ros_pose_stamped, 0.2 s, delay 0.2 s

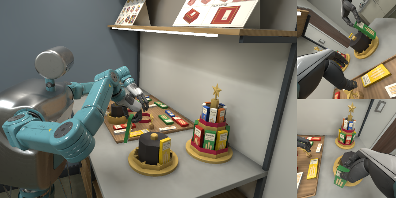R 499 -83 191, -8 47 -88, 96 -19 -19, 11, tips 14 33 125, 21 58 126, 4 59 125. L 540 132 152, 27 -7 -96, -59 78 -22, 62, tips 15 -9 124, 21 -85 126, 4 -85 126. Base. Camera 527 -943 568, 5 95 -32, 100 -4 3
right_pose: {position: {x: 0.4993, y: -0.0827, z: 0.1911}, orientation: {x: -0.762, y: -0.599, z: -0.115, w: 0.215}}
right_gripper: {position: 0.0110}
right_thumb: {thumb_x: 0.0144, thumb_y: 0.0325, thumb_z: 0.1245}
right_index: {index_x: 0.0207, index_y: 0.0582, index_z: 0.1260}
right_middle: {middle_x: 0.0038, middle_y: 0.0589, middle_z: 0.1251}
left_pose: {position: {x: 0.5397, y: 0.1319, z: 0.1517}, orientation: {x: -0.325, y: 0.935, z: -0.079, w: 0.118}}
left_gripper: {position: 0.0615}
left_thumb: {thumb_x: 0.0146, thumb_y: -0.0086, thumb_z: 0.1244}
left_index: {index_x: 0.0206, index_y: -0.0851, index_z: 0.1256}
left_middle: {middle_x: 0.0040, middle_y: -0.0852, middle_z: 0.1256}
base: {forward: 0.0000, left: 0.0000, turn_left: 0.000}

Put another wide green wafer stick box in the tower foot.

right_pose: {position: {x: 0.5060, y: -0.1000, z: 0.1793}, orientation: {x: -0.753, y: -0.621, z: -0.161, w: 0.145}}
right_gripper: {position: 0.0000}
right_thumb: {thumb_x: 0.0159, thumb_y: 0.0447, thumb_z: 0.1214}
right_index: {index_x: 0.0205, index_y: 0.0499, index_z: 0.1229}
right_middle: {middle_x: 0.0039, middle_y: 0.0558, middle_z: 0.1238}
left_pose: {position: {x: 0.5775, y: 0.1723, z: 0.1342}, orientation: {x: -0.460, y: 0.881, z: -0.073, w: 0.081}}
left_gripper: {position: 0.0619}
left_thumb: {thumb_x: 0.0147, thumb_y: -0.0083, thumb_z: 0.1244}
left_index: {index_x: 0.0206, index_y: -0.0848, index_z: 0.1257}
left_middle: {middle_x: 0.0040, middle_y: -0.0849, middle_z: 0.1257}
base: {forward: -0.0001, left: 0.0000, turn_left: 0.000}
